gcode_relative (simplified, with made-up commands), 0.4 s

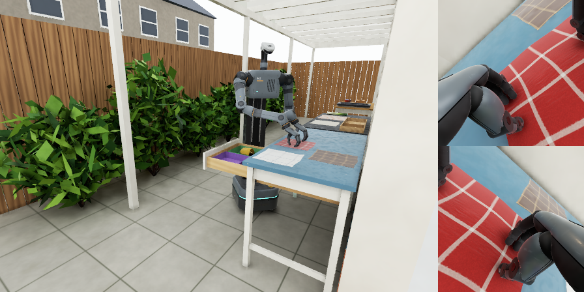R 568 81 816, 0 0 -100, 70 71 0, 33, tips 17 22 123, 26 71 124, 6 71 124, -15 70 121. L 440 208 816, 0 0 -100, -70 -71 0, 33, tips 17 -22 124, 26 -72 125, 6 -71 124, -15 -70 121. Base. Camera 2114 -765 1297, -94 17 -29, 17 99 1

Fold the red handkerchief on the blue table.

T1 G91 G1 X0.2 Y0.4 Z3.1 A0.0 B0.0 C0.0 S11.0
T1 M100 (thumb) 1.7 17.4 -3.9
T1 M100 (index) -1.3 -9.3 -2.0
T1 M100 (middle) 0.0 -5.8 -1.0
T1 M100 (ring) 0.6 -4.4 0.0
T2 G91 G1 X-0.6 Y-0.2 Z3.1 A0.0 B0.0 C0.0 S6.5
T2 M100 (thumb) 1.9 -19.7 -5.0
T2 M100 (index) -1.3 10.2 -2.0
T2 M100 (middle) 0.0 5.2 -1.0
T2 M100 (ring) 0.4 3.7 0.0
